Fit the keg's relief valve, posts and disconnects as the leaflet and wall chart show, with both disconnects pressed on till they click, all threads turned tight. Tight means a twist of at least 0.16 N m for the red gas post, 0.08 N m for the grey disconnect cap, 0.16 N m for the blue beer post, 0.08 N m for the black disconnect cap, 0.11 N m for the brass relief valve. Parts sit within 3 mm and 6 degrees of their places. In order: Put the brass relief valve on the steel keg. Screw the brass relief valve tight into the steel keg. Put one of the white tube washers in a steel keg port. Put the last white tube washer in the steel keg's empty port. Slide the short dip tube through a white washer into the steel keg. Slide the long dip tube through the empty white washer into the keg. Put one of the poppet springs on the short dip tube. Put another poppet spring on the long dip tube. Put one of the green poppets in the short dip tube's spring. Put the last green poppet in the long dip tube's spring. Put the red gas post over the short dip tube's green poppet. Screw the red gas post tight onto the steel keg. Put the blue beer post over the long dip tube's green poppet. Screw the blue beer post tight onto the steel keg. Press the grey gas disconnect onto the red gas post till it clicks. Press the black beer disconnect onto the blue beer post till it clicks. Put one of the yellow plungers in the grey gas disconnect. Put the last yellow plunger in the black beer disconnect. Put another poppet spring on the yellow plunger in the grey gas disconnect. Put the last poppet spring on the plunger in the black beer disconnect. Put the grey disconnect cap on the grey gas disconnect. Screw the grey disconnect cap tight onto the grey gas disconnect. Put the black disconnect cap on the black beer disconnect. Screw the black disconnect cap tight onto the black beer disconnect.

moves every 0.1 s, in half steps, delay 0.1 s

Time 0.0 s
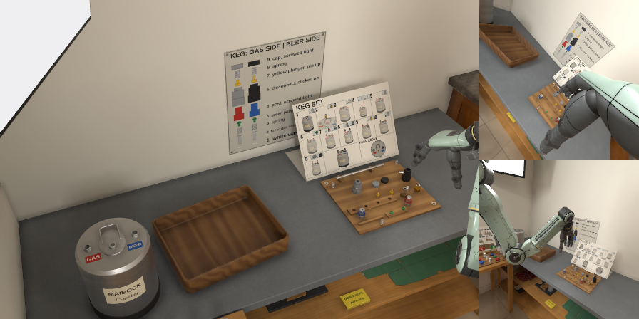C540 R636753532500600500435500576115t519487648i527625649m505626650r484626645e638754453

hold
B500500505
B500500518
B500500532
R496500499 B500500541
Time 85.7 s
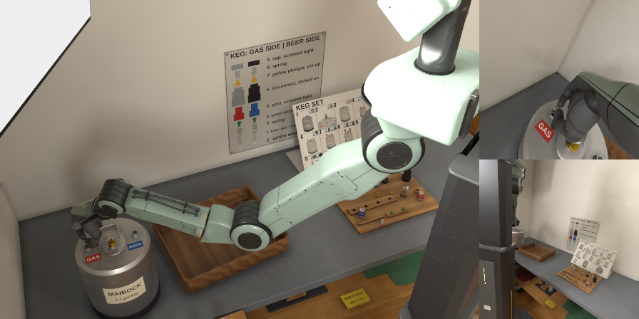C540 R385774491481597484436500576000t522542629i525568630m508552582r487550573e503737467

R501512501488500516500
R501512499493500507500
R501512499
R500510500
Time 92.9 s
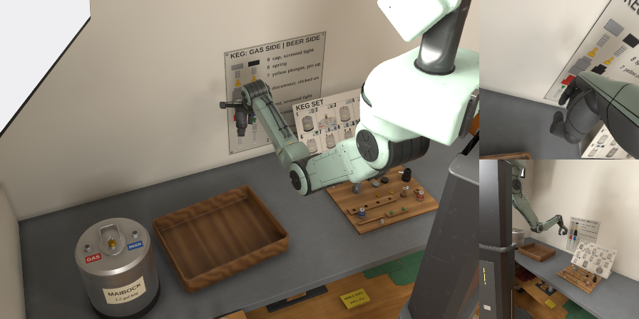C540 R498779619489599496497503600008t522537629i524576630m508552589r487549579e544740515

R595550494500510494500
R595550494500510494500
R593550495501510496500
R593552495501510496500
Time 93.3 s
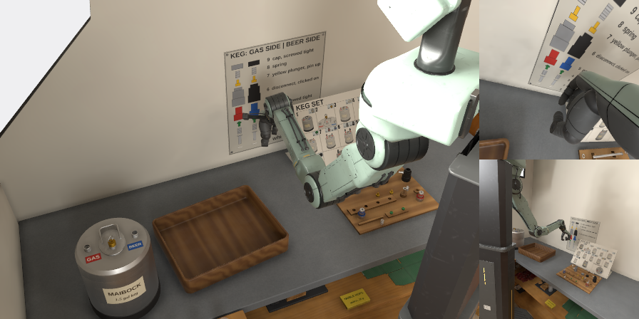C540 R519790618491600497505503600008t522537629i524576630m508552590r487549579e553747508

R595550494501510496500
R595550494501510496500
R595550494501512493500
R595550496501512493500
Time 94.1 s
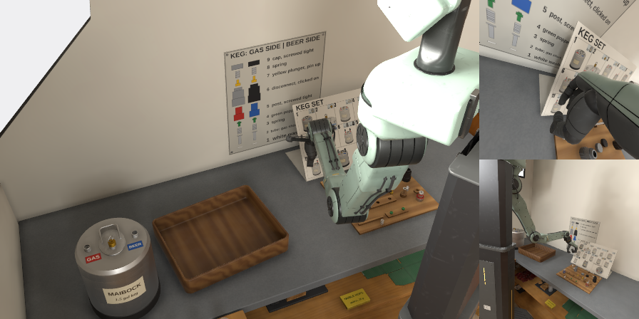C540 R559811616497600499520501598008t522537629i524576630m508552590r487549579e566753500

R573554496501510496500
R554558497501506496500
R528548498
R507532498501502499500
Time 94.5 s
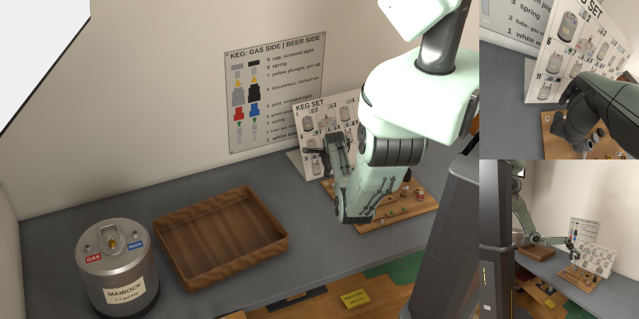C540 R574824615500600500525500597008t522537629i524576630m508552590r487549579e570753500

R500516500
hold
hold
hold
hold
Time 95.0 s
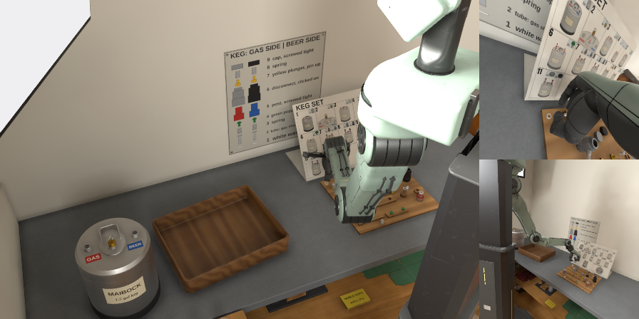C540 R575827615500600500526500597008t522537629i524576630m508552590r487549579e570753500

R499522499
R499544499
R500546500
R500536503
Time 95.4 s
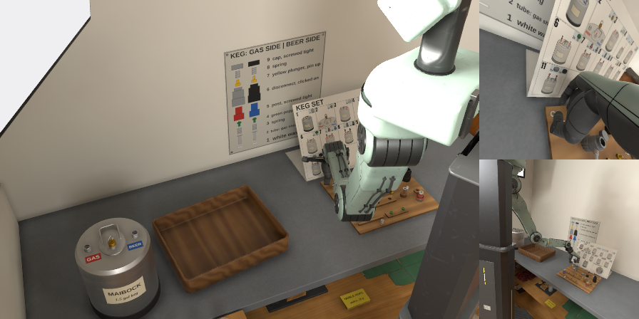C540 R575833615500600500526500597008t522537629i524576630m508552590r487549579e570752501

R500526500
R500516500
hold
hold
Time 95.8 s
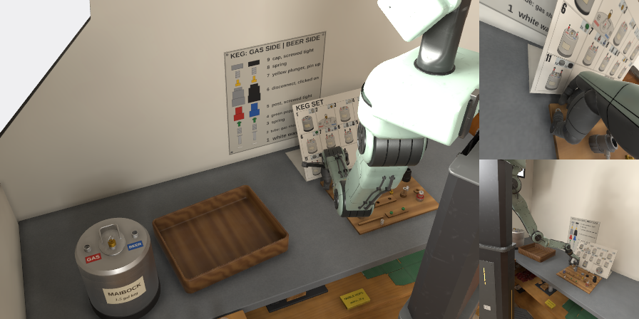C540 R575838615500600500526500597008t522537629i524576630m508552590r487549579e570751504

R500500497
hold
hold
hold
R500502500
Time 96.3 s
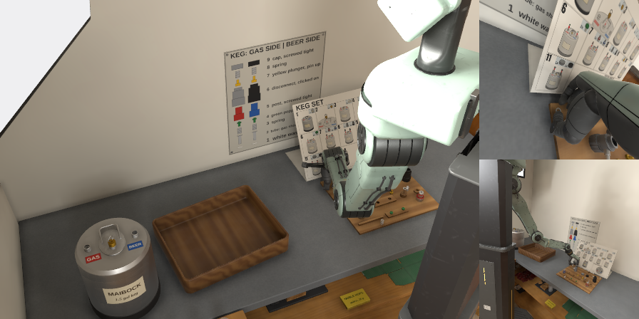C540 R575838615500600500526500597008t522537629i524575630m508552590r487549579e570751504

hold
R500502500
hold
Ri500500501
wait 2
Rt500503500i500497501
Rt500504500i500495500
hold
Rt501503500i501495500
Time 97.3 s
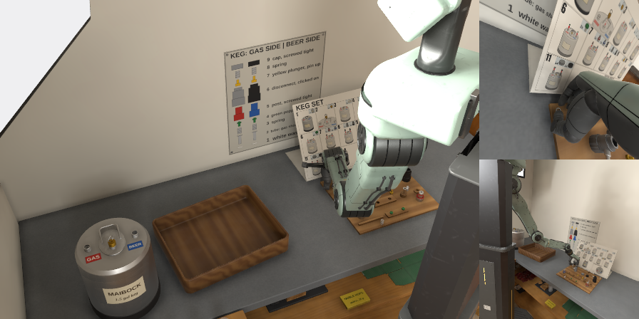C540 R575838615500600500526500597002t522540629i524571630m508552590r487549579e570751504

Ri500496501
Rt500503500i500496501
Rt500500499i500500499
Rt500501498i500499498m500500497r500500498
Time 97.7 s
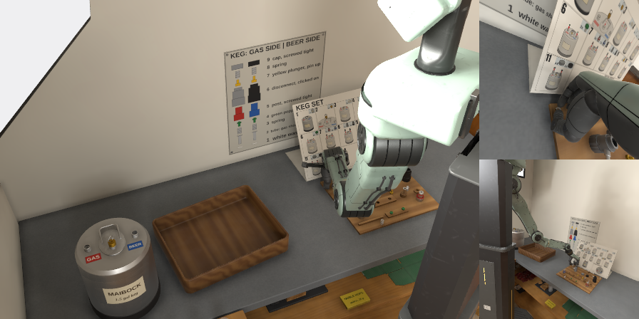C540 R575838615500600500526500597000t522541629i524568631m508552590r487549579e570751504

Rm500500496r500500496
Rt500503499i500497500
Rm500500496r500500497
Rr500501497
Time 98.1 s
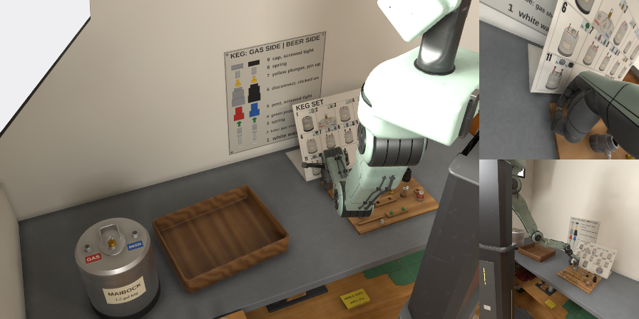C540 R575838615500600500526500597000t522541628i525568630m508552585r487549575e570751504

R500502500t501503499m500500497
R500500500m500501498r500501498
R500496500
R497484497
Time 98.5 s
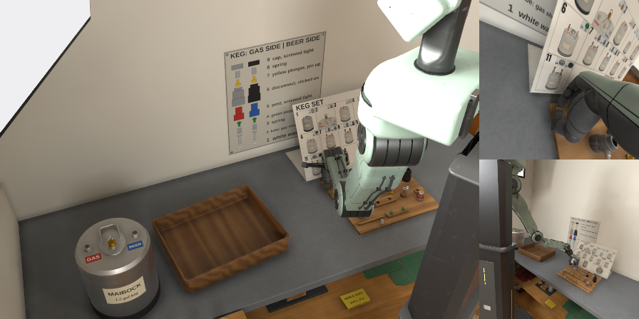C540 R575838615500600500526500597000t522541629i524568631m508553582r487550573e570751504

R490464493500498500500
R469454480500494500500
R441458458500488500500
R422462446500484500500
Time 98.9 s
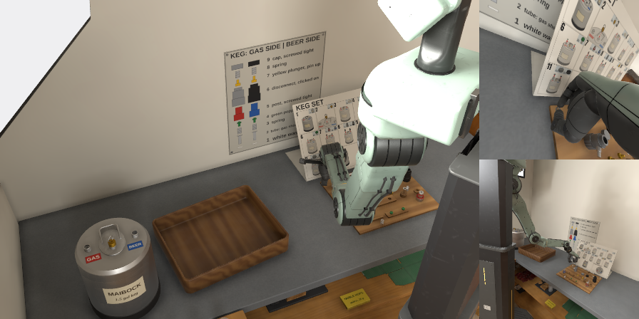C540 R570831612500600501523499597000t522541629i524568631m508553582r487550572e570754499

R416466441499482501500i501497498
R415466442499482501500
R415468442499482501500
R415468442497482500500
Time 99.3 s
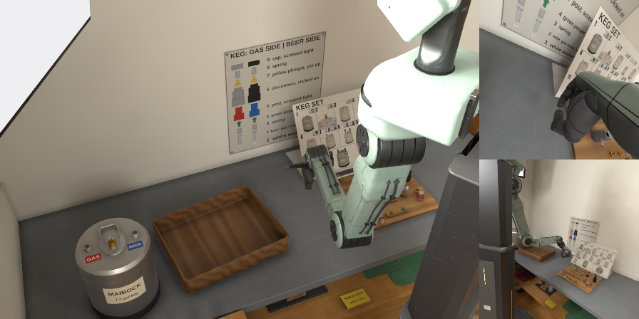C540 R549822597500600501508499600000t522541629i525568630m508553582r487550572e566760481

R415466439497482500500
R413466441499482501500
R415466442499482501500
R415466442499482501500
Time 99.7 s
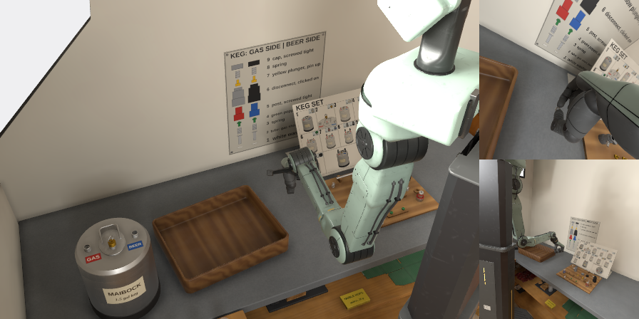C540 R532815586501600501496499600000t522541629i525568630m508553582r487550572e564761474

R415468442499482501500
R415466442499482501500
R416466441499482501500
R416466441499482501500
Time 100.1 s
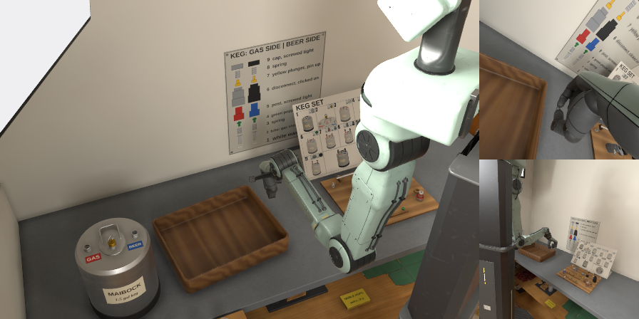C540 R512806571501600501481499598000t522541629i525568630m508553582r487550572e563762467

R415466442496482502500
R413466441496482502500
R413466441499482501500
R415466442499482501500
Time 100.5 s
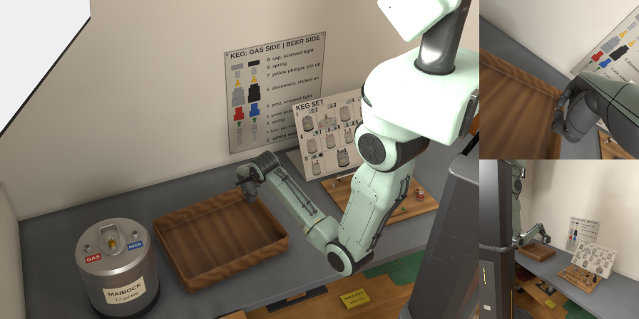C540 R495800559500600501470499595000t522541629i525568630m508553582r487550572e562762467

R415464442499482501500
R415464442499482501500
R413466441497482500500
R412466442499482501500
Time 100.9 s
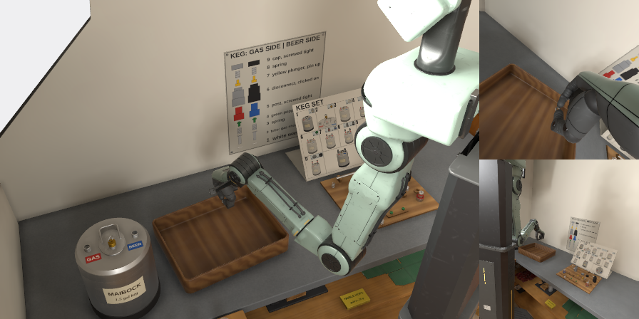C540 R477792546500600501457499590000t522541629i525568630m508553582r487550572e557762467

R415466442499482501500
R416464441499482501500
R415464442499482501500
R415466442497484500500
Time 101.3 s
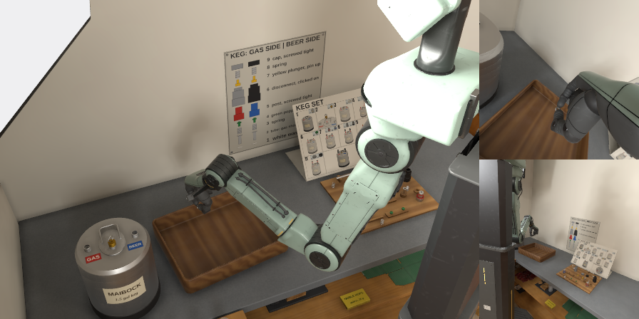C540 R458784533500600501445499584000t522541629i525568630m508553582r487550572e548760469

R415466442497484500500
R416466441499482501500
R418464442499482501500
R418464442499482501500
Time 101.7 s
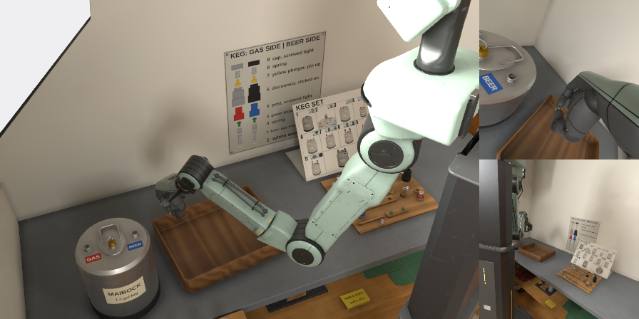C540 R437776518501600500434500575000t522541629i525568630m508553582r487550572e532755470

R416464441499482501500
R422468446500484500500
R429472453500486500500
R449486465499488501500
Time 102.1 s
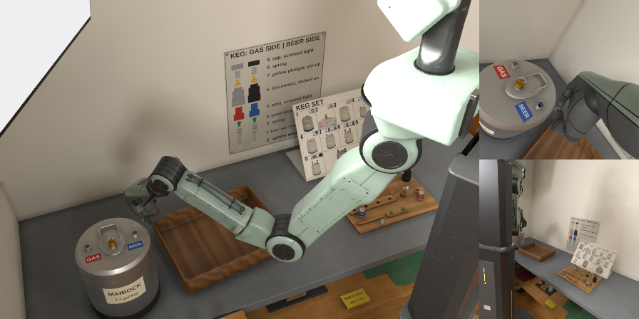C540 R421769508501600500426500567000t522541629i525568630m508553582r487550572e522750470

R478508483
R497518497
hold
hold
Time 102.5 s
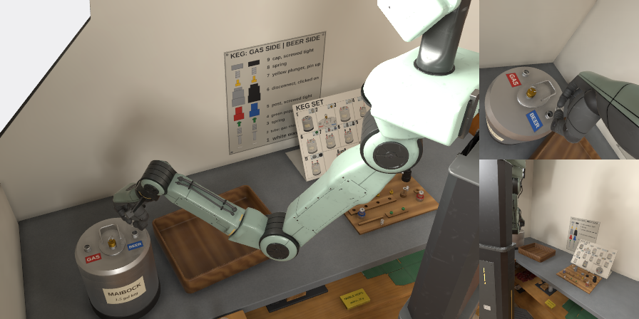C540 R416770504501600500423501564000t522541629i525568630m508553582r487550572e518748469

hold
hold
hold
hold
hold
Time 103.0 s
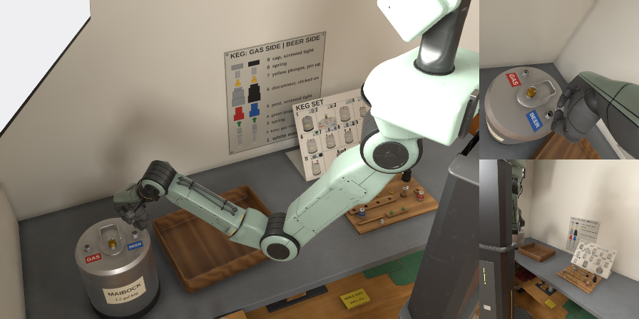C540 R416770504500600500423500564000t522541629i525568630m508553582r487550572e518748469

R500504500495500506500
R500508500488500511500
R501512501482500514500
R503516503478500518500
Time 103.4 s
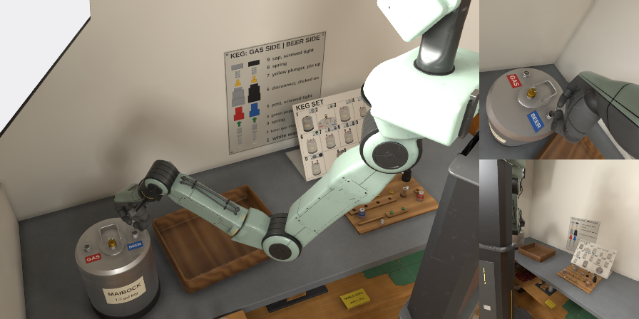C540 R416771504496600495423500564000t522541629i525568630m508553582r487550572e520749470

R501516501477500520500
R503516500477500520500
R501514501481500518500
R500512500486500512500
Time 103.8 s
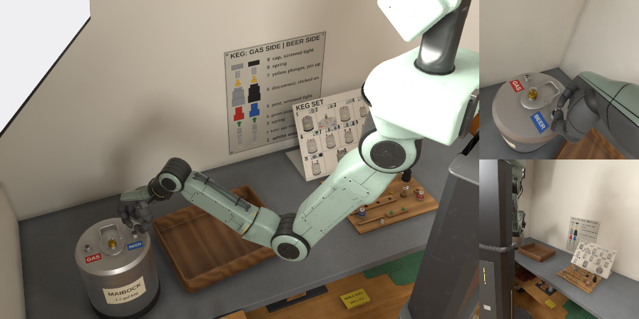C540 R416775503481595477423500564000t522541629i525568630m508553582r487550572e528753472

R500512500492500506500
R500514500
R501510499
hold
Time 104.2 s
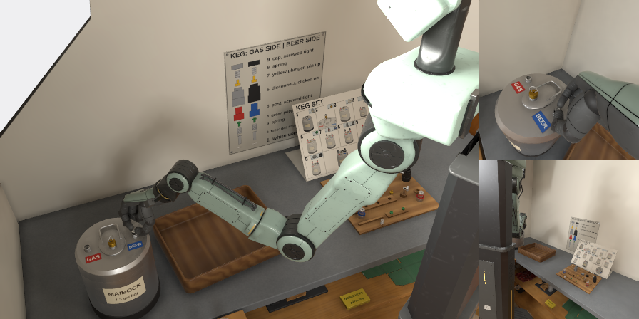C540 R415777503477593472423500564000t522541629i525568630m508553582r487550572e530754472

hold
R501502501
hold
hold
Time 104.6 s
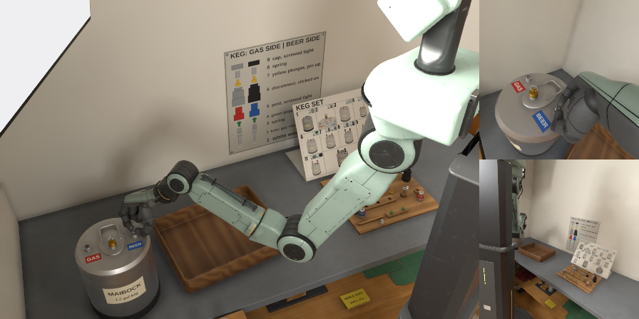C540 R415777503477593472423500564000t523541628i525568630m508553582r487550572e530754472

R501502501
R502502504
hold
hold
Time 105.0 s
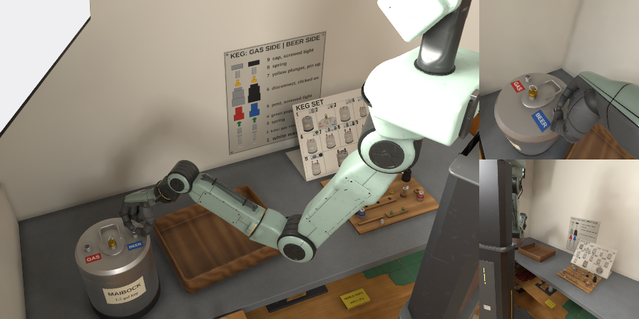C540 R416777503477593472423500564000t523541628i525568630m508553582r487550572e530754472

Rt500502500i500498499
Rt500501500i500499500
Rt500499500i500501500
hold
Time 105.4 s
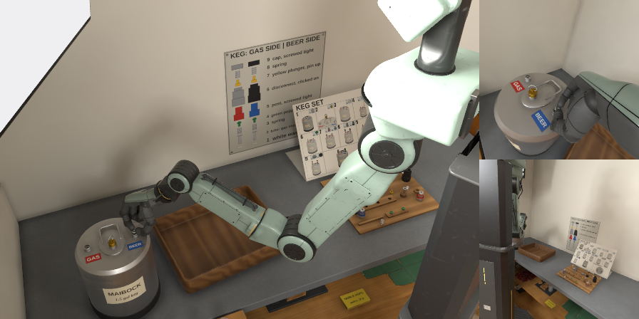C540 R416777503477593472423500564000t523541629i525568631m508553582r487550572e530754472

Rt500498500i500502500
hold
Rt499496500i499503500
Rt499494501i500504500
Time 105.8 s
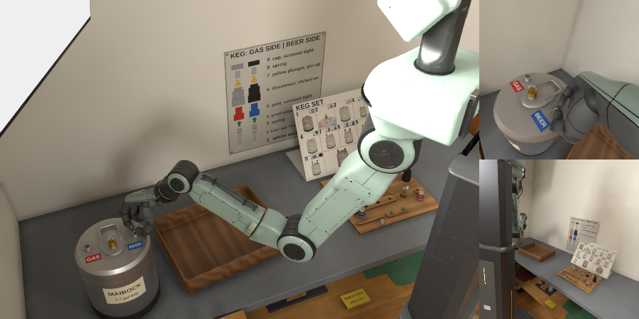C540 R416778504477593472423500564002t524540628i525570631m508553582r487550572e530754472

Rt499494501i500503500
Rt500497501i500503500m500500502r500499502
Rt499501500i499502500m500499505r500499504
Rt499503500m500499506r500499505
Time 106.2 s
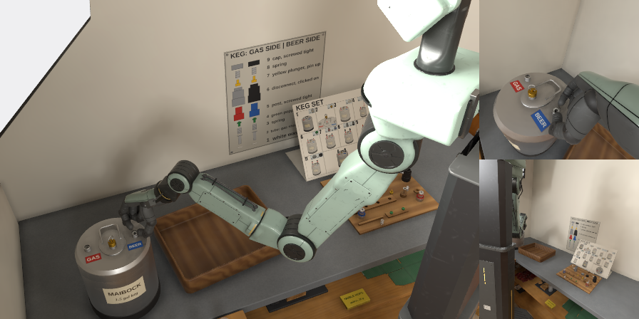C540 R416778504477593472423500564010t523535629i524574630m508553584r487549574e530754472

Rm500500505r500499505
hold
hold
hold
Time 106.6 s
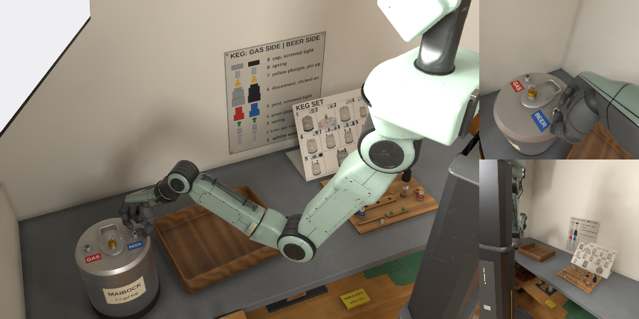C540 R416778504477593472423500564008t522537629i524575631m508552589r487548579e530754472

R509484502500502500500
R522470509501504499500t501501500
R546474517500508497500m500500501
R564486525500510497500
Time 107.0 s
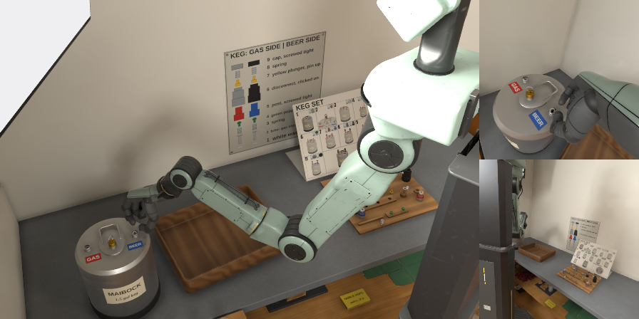C540 R421773506477594473425500567007t523538629i524575631m508553589r487548579e532755472

R558494522500508497500
R539496516500504497500
R517500508500502497500
R503500503
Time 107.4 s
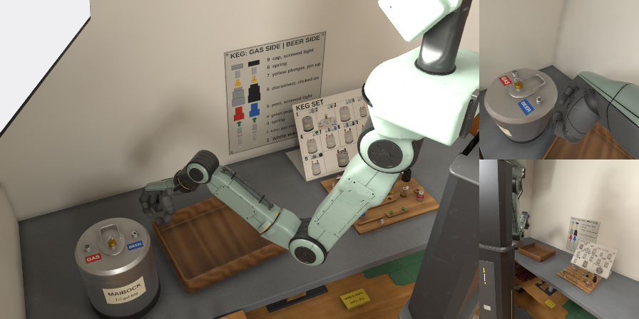C540 R430772509477594474428501570007t523538629i524575631m508552590r487548579e538757471

R500500500501500499500
R500500500r500500501
hold
hold
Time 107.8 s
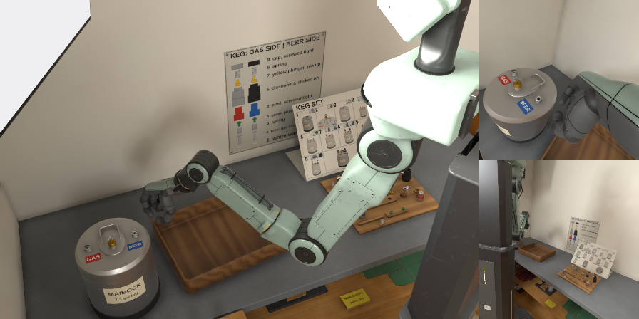C540 R430772509477594475428501570007t523538629i524575631m508552590r487548580e538757471

Rt500496505i499504506m499500505
Rt500483515i497521517m498506526
Rt501464519i503537519m497533551
Rt500459513i504541510m501563551
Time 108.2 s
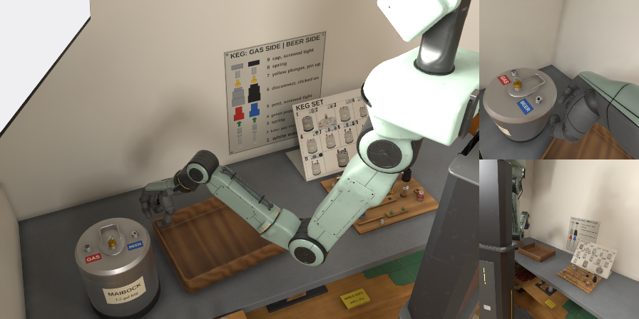C540 R430772509477594475428501570041t523519645i523599649m506559620r487548580e538757471

Rt499469503i505522501m501559530
Rt496484498i506511498m502536507
Rm501518500
hold
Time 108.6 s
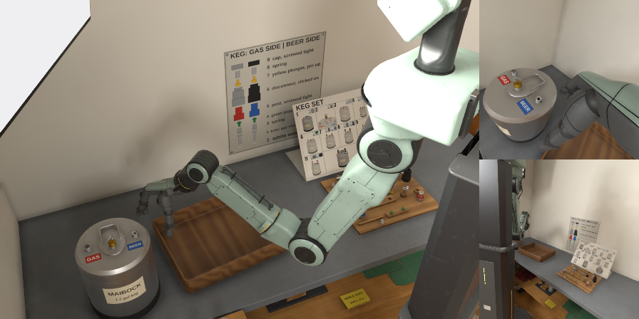C540 R430772509477594475428501570112t521489648i529622650m508618650r487548580e538757471

Rm500505500
hold
R504500501t500506501i500498500m500498500
R526498510501504499500t500510501i500495501m500495500
R554496521500508497500t500512501i500492501m500492500
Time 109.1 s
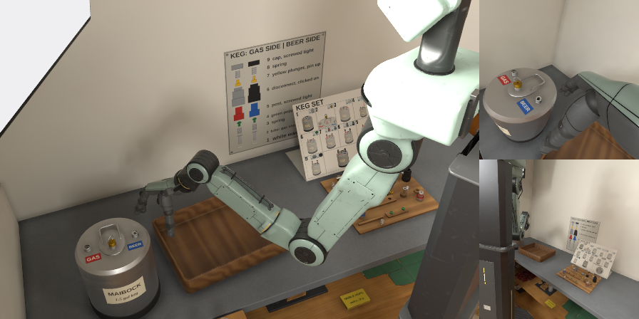C540 R431772509477594475428501570115t519489648i531624650m508625650r487548580e538757471

R578496530500512497500t500511500i500491500m500490500
R593494538501514496500t500510500i500490500m500489500
R600494539503514494500t500510500i500490500m500489500
R600496539501516493500t500510500i500490500m500489500
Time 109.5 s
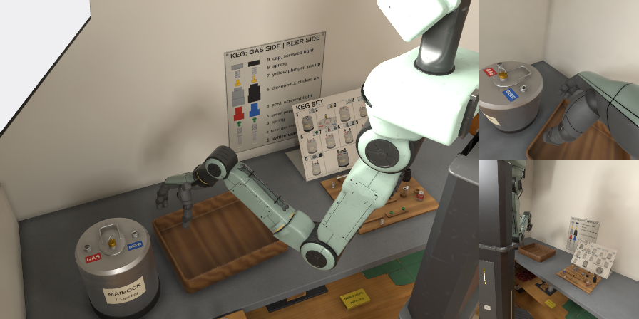C540 R446771516477595478435502576090t519504649i531612650m508613650r487548580e547760470

R597496539500516494500t500511500i500490500m500489500
R598494540500514494500t500511500i500490500m500489500
R600494539501514493500t500510500i500489500m500490500
R598494540501516493500t500508500i500489500m500490500
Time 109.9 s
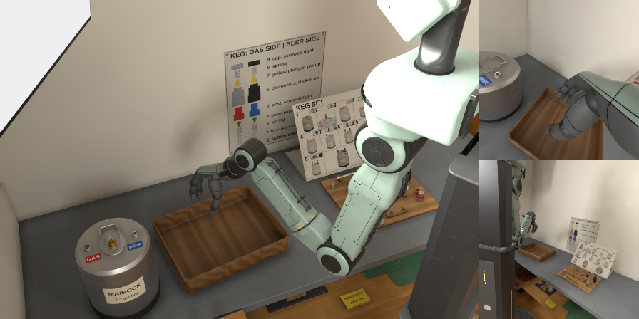C540 R469770525478596481444504583063t519517649i531599650m508599650r487548580e557762466

R598496540501516493500t500508500i500489500m500489500
R598496540501514493500t500509500i500489500m500489500
R598494540501514493500t500509500i500489500m500489500
R598494540502516491500t500508500i500494500m500495500
